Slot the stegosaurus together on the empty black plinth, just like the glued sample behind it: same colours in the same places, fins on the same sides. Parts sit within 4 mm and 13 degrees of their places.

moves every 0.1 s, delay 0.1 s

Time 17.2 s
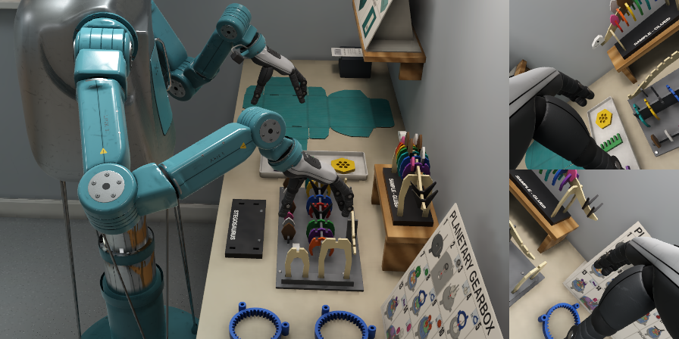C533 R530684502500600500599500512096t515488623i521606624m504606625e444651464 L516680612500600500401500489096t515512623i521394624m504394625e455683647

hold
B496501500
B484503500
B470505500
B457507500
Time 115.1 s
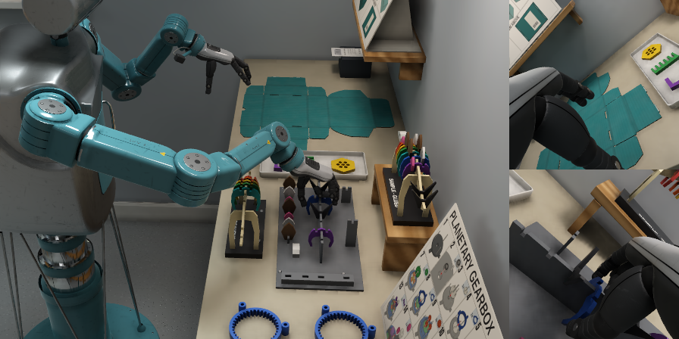C533 R542737584509600499599491495040t515509624i515585626m506544574e470682527 L482704681520598502403520489096t515512623i521394624m504394625e402711702

Rt501512500i501489500
Rt501512499m500500497
Rt501514499i501487499m500500497
R501495500t500514499m500500497
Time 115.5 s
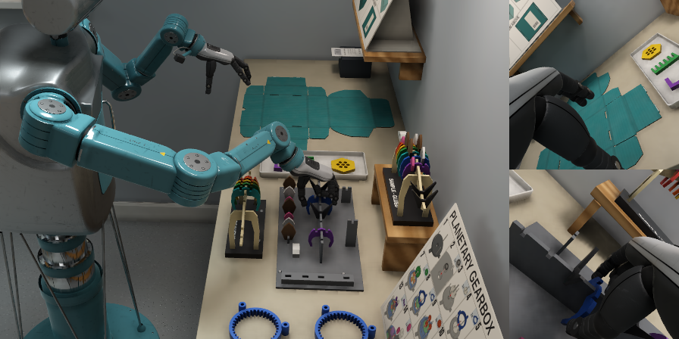C533 R542737584509600499599491495039t515510625i515584626m506544570e470682527 L482704681520598502403520489096t515512623i521394624m504394625e402711702

R501488500m500500497
R500478500m500500497
R499469499
R491462495t501514499m500500497e504481485
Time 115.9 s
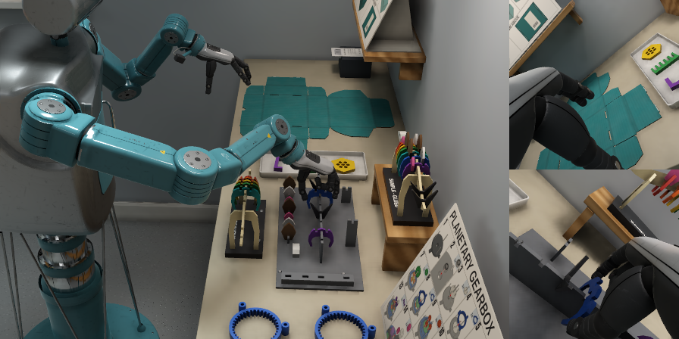C533 R542727584509600500599491495039t515510625i515584626m506544567e471679525 L482704681520598502403520489096t515512623i521394624m504394625e402711702

R481458490500499501500
R469464483m500500497
R460472478
R456476476
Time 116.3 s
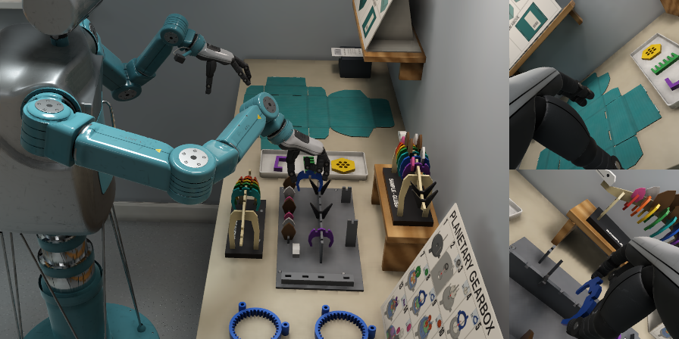C533 R528713577509600500599491496039t515510625i515584626m506544563e470673512 L482704681520598502403520489096t515512623i521394624m504394625e402711702

R455476476e490490465
R455477476e489489467
R455478476e489489471
R454481476e488491473
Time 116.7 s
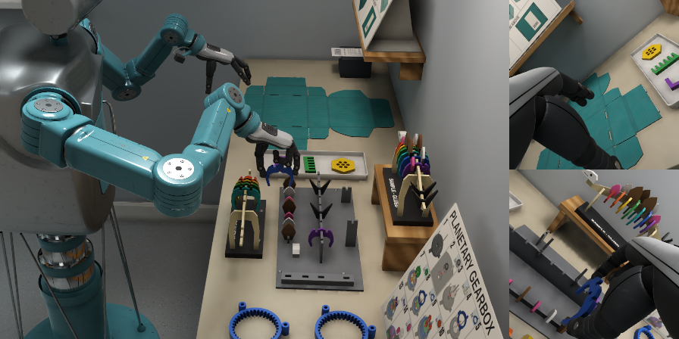C533 R511704569509600500599491496038t515510625i515584626m506544563e465669499 L482704681520598502403520489096t515512623i521394624m504394625e402711702

R456488476e486494474
R466510482
R479533489
R490538495
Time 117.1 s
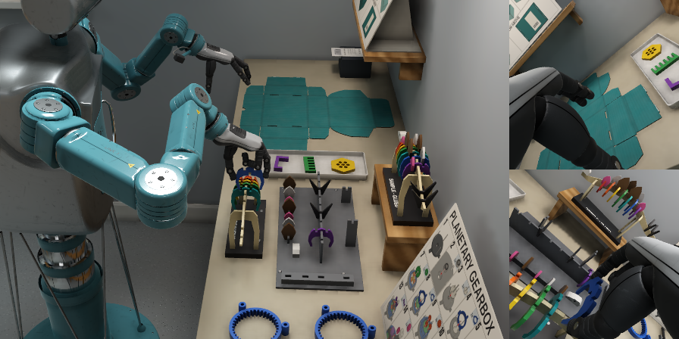C533 R496709561509600499600491496038t515510625i515584626m506544563e459671490 L482704681520598502403520489096t515512623i521394624m504394625e402711702

R497528498
R499514500
hold
hold
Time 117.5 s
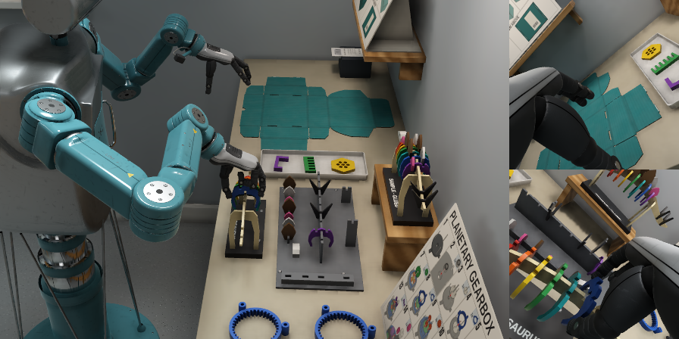C533 R496715561508600500600492496038t515510625i515584626m506544563e457674489 L482704681520598502403520489096t515512623i521394624m504394625e402711702

hold
R500500500
hold
R500501500500501499500
R499503501499502499500
R499505501499501499500
R500506500t502514499m500501499
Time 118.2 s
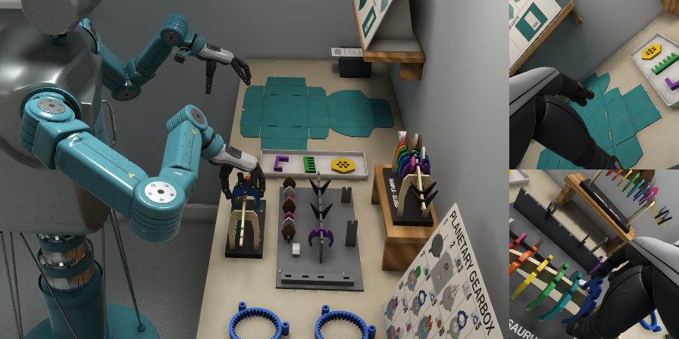C533 R496716561510600499599490494038t515510625i515584626m506544563e458675490 L482704681520598502403520489096t515512623i521394624m504394625e402711702

R500506499
R500506500
R500506500
R500506500
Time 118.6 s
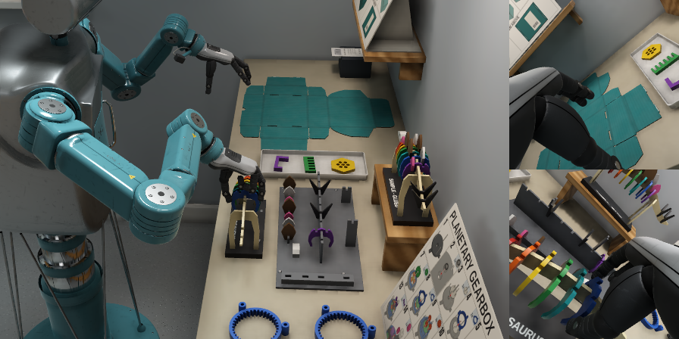C533 R496719561510600498599490494039t516510625i515584626m506545562e457676490 L482704681520598502403520489096t515512623i521394624m504394625e402711702

hold
hold
hold
hold
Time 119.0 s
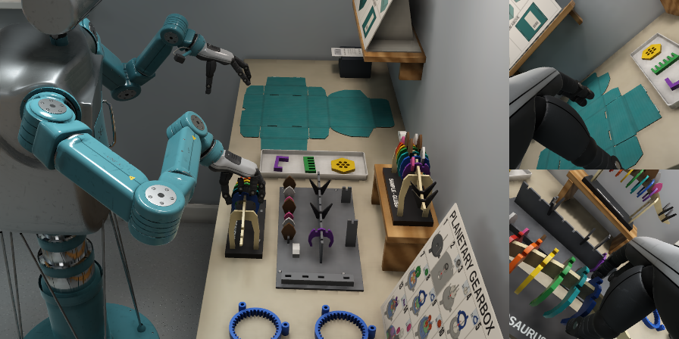C533 R496719561510600499599490494039t516510625i515584626m506545562e457677490 L482704681520598502403520489096t515512623i521394624m504394625e402711702

hold
hold
hold
hold
